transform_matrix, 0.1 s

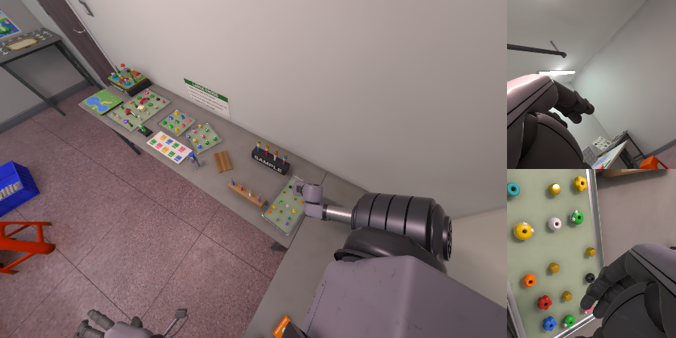R 155 -503 137, -32 -64 -70, 83 17 -53, 28, tips 15 25 125, 22 68 126, 5 68 125, -11 40 66, -27 37 59. L 443 257 383, 75 26 -61, -59 -17 -79, 96, tips 15 12 123, 26 -105 124, 5 -106 125, -16 -106 122, -40 -102 103. Base. Camera 197 -56 983, 28 -42 -87, -83 -55 0
right matrix: -0.465 0.827 -0.316 0.155 0.746 0.174 -0.642 -0.503 -0.476 -0.535 -0.698 0.137; gripper: 0.028; thumb: 0.015 0.025 0.125; index: 0.022 0.068 0.126; middle: 0.005 0.068 0.125; ring: -0.011 0.040 0.066; little: -0.027 0.037 0.059
left matrix: 0.307 -0.587 0.749 0.443 -0.951 -0.165 0.261 0.257 -0.029 -0.792 -0.609 0.383; gripper: 0.096; thumb: 0.015 0.012 0.123; index: 0.026 -0.105 0.124; middle: 0.005 -0.106 0.125; ring: -0.016 -0.106 0.122; little: -0.040 -0.102 0.103
base: 0.000 0.000 0.000

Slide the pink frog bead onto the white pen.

right matrix: -0.482 0.818 -0.313 0.168 0.808 0.278 -0.519 -0.520 -0.338 -0.503 -0.795 0.123; gripper: 0.027; thumb: 0.015 0.026 0.125; middle: 0.005 0.068 0.126; ring: -0.011 0.040 0.065
left matrix: 0.308 -0.587 0.749 0.443 -0.951 -0.165 0.262 0.257 -0.030 -0.793 -0.609 0.384
